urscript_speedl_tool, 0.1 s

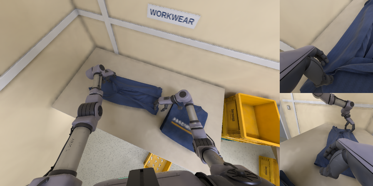R 153 750 149, -25 86 -44, -94 -9 34, 36, tips 15 21 124, 23 73 125, 5 73 125, -13 73 122, -34 74 109. L -259 763 435, -2 100 -3, -64 -3 -77, 42, tips 15 -18 124, 23 -75 125, 5 -76 125, -13 -75 122, -34 -76 110. Base. Camera 802, 0 93 36, 100 0 0

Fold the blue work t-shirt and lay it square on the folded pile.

speedl(in_tool([0.012, -0.004, -0.025, 0.00, -0.14, -0.01]), a=5) # right
rq_move(147) # right
set_thumb([0.000, -0.014, 0.000]) # right
set_index([0.002, 0.016, 0.000]) # right
set_middle([0.000, 0.000, 0.000]) # right
set_ring([-0.001, 0.016, 0.000]) # right
set_little([-0.003, 0.011, 0.000]) # right
speedl(in_tool([0.005, -0.022, -0.017, 0.12, -0.01, -0.04]), a=5) # left
rq_move(132) # left
set_thumb([0.000, 0.000, 0.000]) # left
set_index([0.002, -0.011, 0.000]) # left
set_middle([0.000, -0.011, 0.000]) # left
set_ring([0.000, 0.000, 0.000]) # left
set_little([0.000, 0.000, 0.000]) # left
set_base([0.000, 0.000, 0.00])
